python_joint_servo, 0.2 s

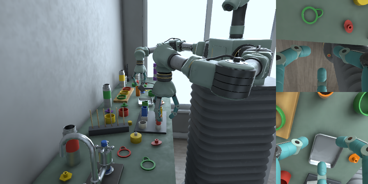R joints 98 68 -108 84 -114 94 4, 479 -501 140, 0 1 -100, -96 29 0, 56, tips 0 -36 146, 31 18 146, -31 18 146. L joints 90 54 -84 121 -126 117 -37, 418 249 211, 0 0 -100, 42 -91 0, 46, tips 0 31 146, 27 -16 146, -27 -16 146. Torso joints 413. Base. Camera 540 962 546, -3 -95 -31, -100 3 -2
right.servo_j([1.705, 1.188, -1.893, 1.466, -1.987, 1.641, 0.069])
right.gripper.move(0.056)
right.move_thumb(0.000, -0.036, 0.146)
right.move_index(0.031, 0.018, 0.146)
right.move_middle(-0.031, 0.018, 0.146)
left.servo_j([1.577, 0.938, -1.468, 2.118, -2.205, 2.042, -0.643])
left.gripper.move(0.046)
left.move_thumb(0.000, 0.031, 0.146)
left.move_index(0.027, -0.016, 0.146)
left.move_middle(-0.027, -0.016, 0.146)
torso.move(0.413)
base.move(0.000, 0.000, 0.000)

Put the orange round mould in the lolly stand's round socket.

right.servo_j([1.676, 1.162, -1.896, 1.192, -1.938, 1.631, -0.160])
right.move_middle(-0.031, 0.017, 0.146)
